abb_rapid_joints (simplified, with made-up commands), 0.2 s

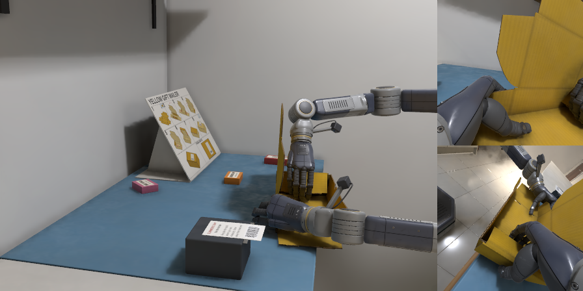R joints 20 85 -92 46 118 -75 -74, 592 -94 845, 0 -9 -100, -7 99 -9, 57, tips 15 10 123, 21 83 125, 4 81 125, -13 80 121, -28 82 110. L joints 40 40 -58 65 107 -28 -26, 666 108 845, 31 -81 -50, -90 -8 -42, 37, tips 29 2 124, 22 -52 126, 5 -48 112, -12 -85 122, -27 -87 109. Torso joints 493. Base. Camera 609 1221 1253, 18 -96 -21, -98 -18 1
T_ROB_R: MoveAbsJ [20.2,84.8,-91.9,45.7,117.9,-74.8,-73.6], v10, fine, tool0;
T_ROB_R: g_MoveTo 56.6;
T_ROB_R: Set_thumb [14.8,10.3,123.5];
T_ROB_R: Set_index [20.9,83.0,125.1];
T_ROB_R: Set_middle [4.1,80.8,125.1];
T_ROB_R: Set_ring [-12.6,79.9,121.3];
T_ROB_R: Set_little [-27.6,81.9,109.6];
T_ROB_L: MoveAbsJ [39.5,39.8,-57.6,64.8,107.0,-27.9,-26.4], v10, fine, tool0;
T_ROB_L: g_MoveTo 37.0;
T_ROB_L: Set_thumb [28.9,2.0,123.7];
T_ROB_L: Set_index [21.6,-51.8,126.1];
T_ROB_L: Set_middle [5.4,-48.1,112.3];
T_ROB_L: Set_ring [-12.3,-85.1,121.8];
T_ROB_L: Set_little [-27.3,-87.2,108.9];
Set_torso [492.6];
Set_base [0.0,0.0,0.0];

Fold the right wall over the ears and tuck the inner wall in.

T_ROB_R: MoveAbsJ [19.5,84.6,-92.3,45.0,117.3,-74.7,-73.4], v30, fine, tool0;
T_ROB_R: g_MoveTo 47.9;
T_ROB_R: Set_thumb [15.8,21.3,123.5];
T_ROB_R: Set_index [20.9,81.0,125.1];
T_ROB_R: Set_middle [4.1,79.8,125.1];
T_ROB_R: Set_ring [-12.6,77.9,121.3];
T_ROB_R: Set_little [-27.6,83.7,109.6];
T_ROB_L: MoveAbsJ [38.4,38.2,-55.6,63.4,108.4,-28.2,-32.8], v60, fine, tool0;
T_ROB_L: g_MoveTo 22.1;
T_ROB_L: Set_thumb [-7.1,-0.6,120.5];
T_ROB_L: Set_index [21.1,-47.9,125.0];
T_ROB_L: Set_middle [4.8,-41.5,107.4];
T_ROB_L: Set_ring [-12.5,-84.6,121.6];
T_ROB_L: Set_little [-27.2,-86.7,109.3];
Set_torso [491.6];
Set_base [-0.1,-0.1,0.0];
